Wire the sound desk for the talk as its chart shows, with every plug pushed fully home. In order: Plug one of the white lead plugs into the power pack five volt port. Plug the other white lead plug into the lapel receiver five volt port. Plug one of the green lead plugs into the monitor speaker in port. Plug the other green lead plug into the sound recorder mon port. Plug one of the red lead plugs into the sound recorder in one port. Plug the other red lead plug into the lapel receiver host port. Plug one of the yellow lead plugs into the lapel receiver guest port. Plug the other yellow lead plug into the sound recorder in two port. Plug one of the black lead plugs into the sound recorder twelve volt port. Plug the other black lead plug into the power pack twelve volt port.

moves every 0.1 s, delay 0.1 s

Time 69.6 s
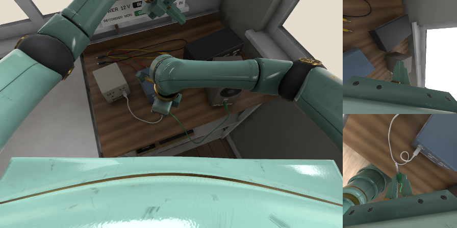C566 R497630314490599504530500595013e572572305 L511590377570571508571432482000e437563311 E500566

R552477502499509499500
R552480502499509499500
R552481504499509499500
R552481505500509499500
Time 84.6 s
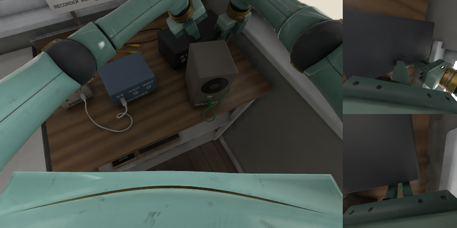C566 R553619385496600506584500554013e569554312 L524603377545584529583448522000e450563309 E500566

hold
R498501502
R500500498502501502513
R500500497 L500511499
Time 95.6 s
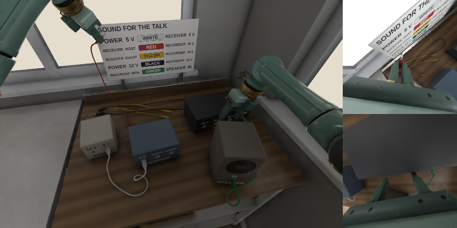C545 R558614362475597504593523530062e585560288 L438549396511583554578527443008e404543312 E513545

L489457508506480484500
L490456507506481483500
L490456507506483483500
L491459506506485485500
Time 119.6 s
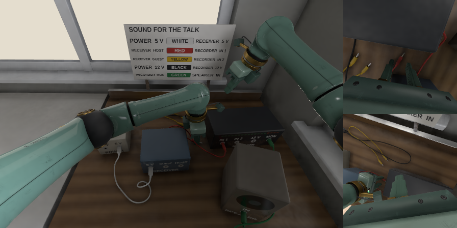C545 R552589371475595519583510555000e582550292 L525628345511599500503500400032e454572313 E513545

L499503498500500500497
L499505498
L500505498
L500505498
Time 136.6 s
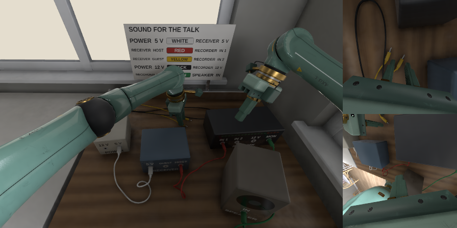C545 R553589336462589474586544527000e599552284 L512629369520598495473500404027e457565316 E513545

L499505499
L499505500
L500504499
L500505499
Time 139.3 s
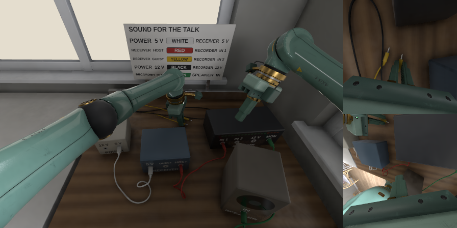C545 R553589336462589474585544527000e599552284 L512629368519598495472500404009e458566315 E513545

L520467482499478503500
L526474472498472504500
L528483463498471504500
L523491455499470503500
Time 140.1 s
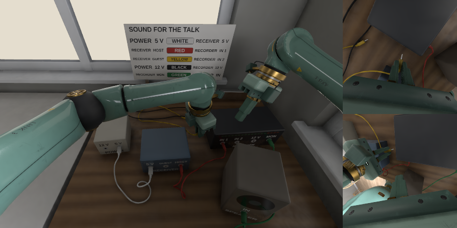C545 R553589336462589474585544527000e599552284 L527616339511599506545500411009e451561318 E513545

R480505501 L500498446500470501500
R469508502501500498500 L497496446501470501500
R461509503502500497500 L493495447501470500500
R455511503503500496500 L486492449501470499500
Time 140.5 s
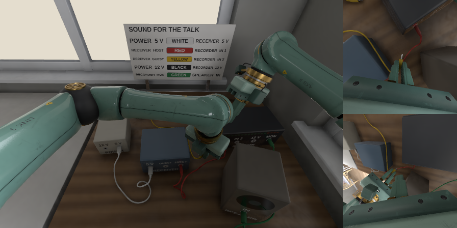C545 R543592337464590475586543528000e595553286 L526614317507599512578502438009e450558319 E513545

R454512503503501496500 L478489455502470499500
R453513503503501497500 L466485467502470499500
R453514504503501497500 L457483480502471499500
R454516504503500496500 L453484493502472498500e469475503
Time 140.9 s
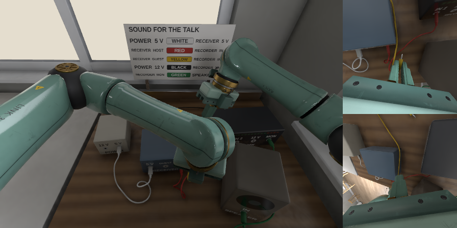C545 R524597338468592478588537529000e582555290 L515609302502598518597502476009e449547321 E513545

R455518503503500496500 L455486502502474498500e466479501
R461520503503501497500 L465490507501483500500e471485499
R468521502503501498500 L476493507501492501500e476491499
R480520502 L488496504
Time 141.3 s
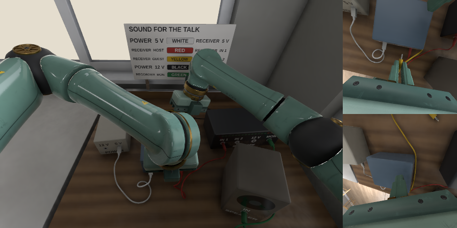C545 R507605340473595481590531529000e567558293 L499604303499598521600500506009e436538321 E513545

R490517501501500499500
R497510500
R499504499
hold
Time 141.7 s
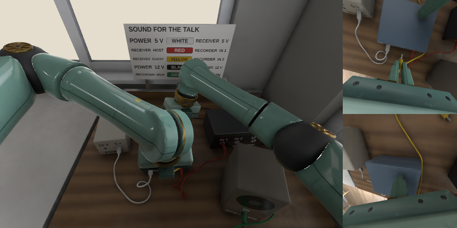C545 R502611340475595482591530530000e560560293 L497604303498598521600501507009e433537321 E513545

hold
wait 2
L499501500
L499506500
L499513500
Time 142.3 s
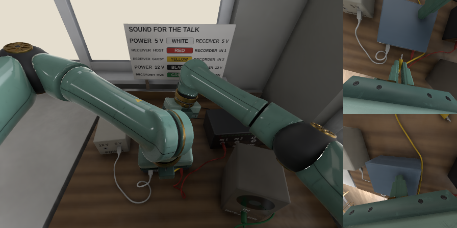C545 R502611340475595483591530530000e560560293 L497604303498598521600501507009e433538321 E513545

L500519501
L500524501
R500502500 L499526501500500499500
R500503500 L499526501
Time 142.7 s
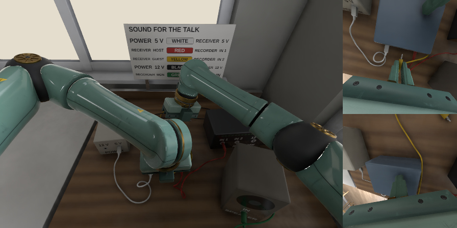C545 R502611340475595483591530530000e560560293 L496612304498598521600501508009e433544321 E513545

R500505500 L499523502
R500506500 L499519503
R500507500 L499513503
R500509500 L499508504
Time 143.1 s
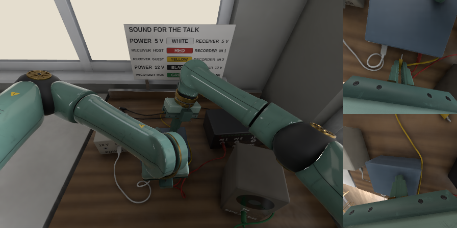C545 R502611341474595483591530530000e560560293 L496621305498598521600500507009e432552320 E513545

L500504504
hold
hold
hold
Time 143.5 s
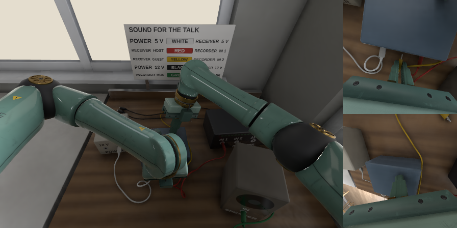C545 R502611341474595483591530530000e560561293 L496624306499598521600500507009e431554320 E513545

hold
hold
L499500502
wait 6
L501500502
L501500505
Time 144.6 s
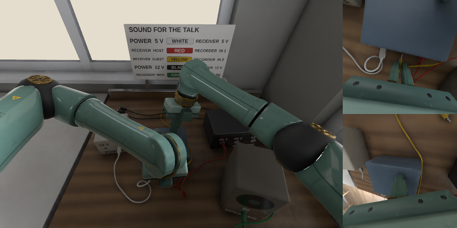C545 R502611341474595483591530530000e560561293 L496624306499598521600500507009e431553320 E513545

L500500508
L500500508
L500500508
L500500509
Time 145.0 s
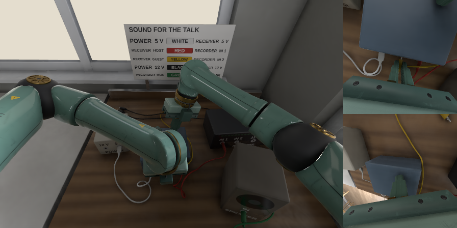C545 R502611341474595483591530530000e560561293 L496624309498598520600500508009e430553320 E513545

L500500509
L500500507
L500500507
L499500509
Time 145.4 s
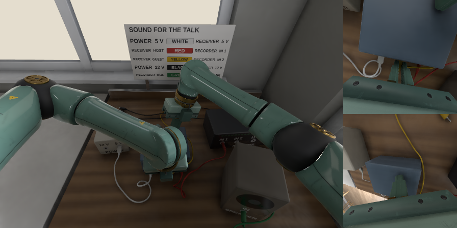C545 R502611341474595483591530530000e560561293 L496624310499598520600500508009e430553320 E513545

L499500509
L499500510
hold
L500500510
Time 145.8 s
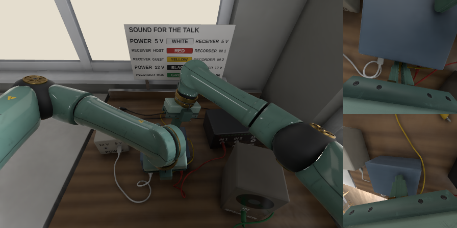C545 R502611341474595483591530530000e560561293 L496624311499598519600500507009e429554320 E513545

L500500508
L500500509
L499500510
L499500511502500500500
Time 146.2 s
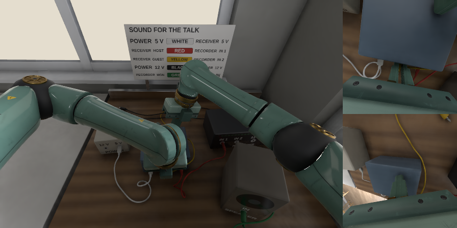C545 R502611341474595484591530530000e560561294 L496624311499598519600500507009e429553320 E513545

hold
hold
L500500506
L500500502503500500517
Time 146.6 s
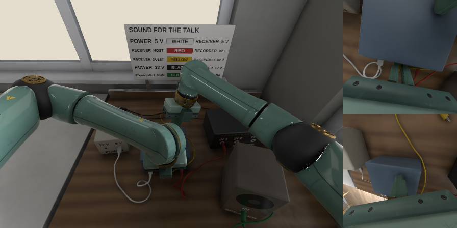C545 R502611341474595484591530530000e560561294 L496624311499598519600500507009e429553320 E513545

L500500501
hold
hold
hold
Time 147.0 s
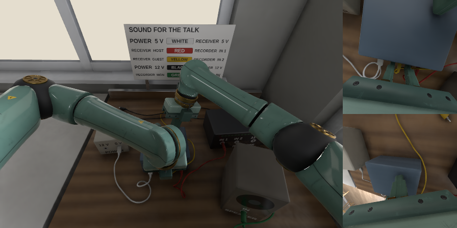C545 R502611341474595483591530530000e560561293 L496624311499598521600500507026e429553320 E513545

hold
hold
R501498501 L500488498
R504486502500502500500 L500475497
R510472508500507500500 L499462498499506501500
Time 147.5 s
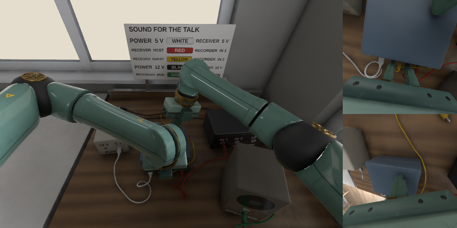C545 R503610341475595483591530530000e560560293 L496620310499598521600500507026e429552319 E513545

R516463514500511501500 L497457500498513502503
R521461520500513501500 L493461509497522502500
R525464523500513501500 L489468519496530503500
R525468524499513501500 L485478527495534503500e469502491
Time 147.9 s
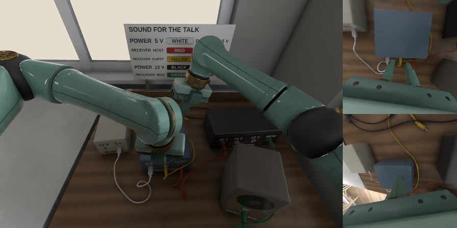C545 R510596348471595488594531515000e565553294 L494604313502598518599501483029e425541320 E513545

R524472522499511501500 L483487532496534503500e472510491
R519479517500507501500 L482494534497533502500
R514487512500503500500 L482497535497533501503
R508493507 L482497536498534500500
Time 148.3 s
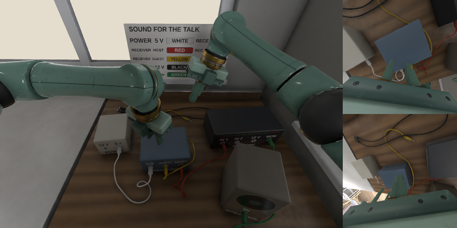C545 R519585356468594491595532502000e565544295 L487599326506599510579501439029e413543316 E513545

L482498534498534500500
L482498534499534499500
R500500499 L483498535500534498500
L483498535500534498500
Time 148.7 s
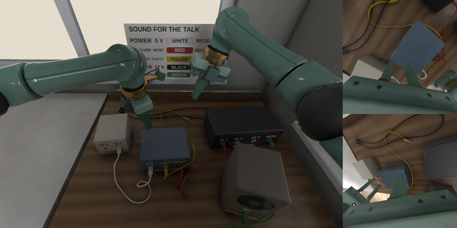C545 R520584357468594491595532502000e564542295 L479598343512599502534497406032e406548313 E513545

L482497534500534498500
L483497534501534497500
L483498534501533496500
L484498533501532496500
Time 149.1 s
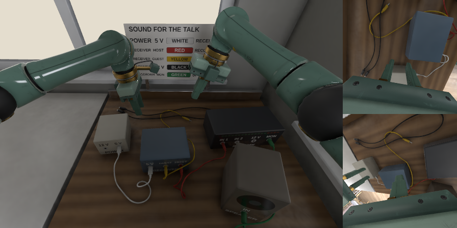C545 R520584357469594491595532502000e564542295 L472597356516599495492496400032e408550313 E513545

L485498531502529496500
L488498526502520497500
L490498519501510498500
L494498511
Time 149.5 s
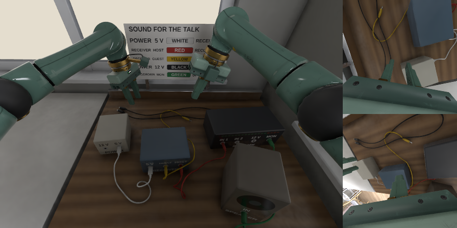C545 R520584357469594491595532502000e564542295 L466596368519598490458499409032e413552315 E513545

L499499504501501500500
hold
hold
L500500499
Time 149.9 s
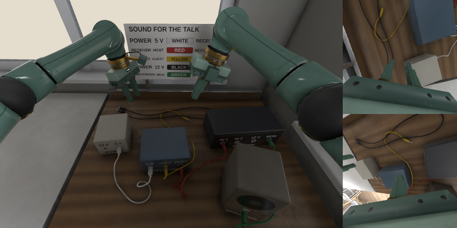C545 R520584357469594491595532502000e564542295 L465596370519598490456499410032e415552316 E513545

hold
hold
L500499498
hold
L500500499
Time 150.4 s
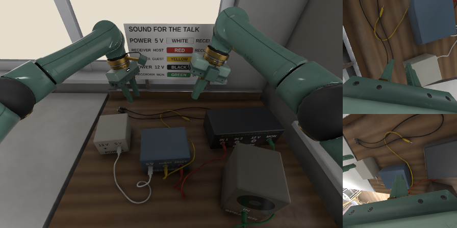C545 R520584357469594491595532502000e564542295 L465596370519598490456500410032e415552316 E513545

hold
hold
B501496500
B504486500
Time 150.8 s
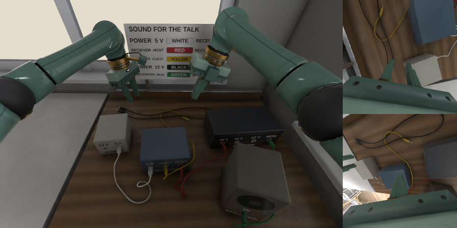C545 R520584357469594491595532502000e564542295 L465596370519598490456500410032e415552316 E513545

B507471499
B511458498
B513449498
B514444498
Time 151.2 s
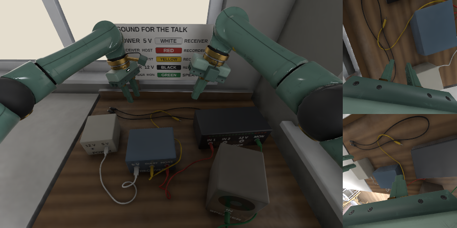C545 R520584357469594491595532502000e561542295 L465596370519598490456500410032e412552316 E513545

B514444498
B513450498
B511461499
B507475499
